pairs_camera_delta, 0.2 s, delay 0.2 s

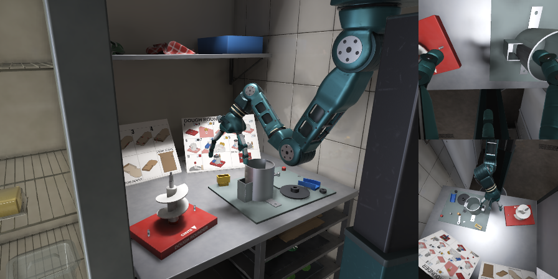R 89 56 1088, 0 96 29, 100 -1 3, 146, tips 0 -82 153, 70 40 152, -71 41 153. Base. Camera 601, -1 -96 -29

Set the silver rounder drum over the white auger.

position x=+54 y=-4 z=+39 rotation rx=+0.0 ry=-0.7 rz=-0.5 grip=-1 thumb thumb_x=+0 thumb_y=+0 thumb_z=+0 index index_x=+1 index_y=+0 index_z=+0 middle middle_x=+0 middle_y=+0 middle_z=+0
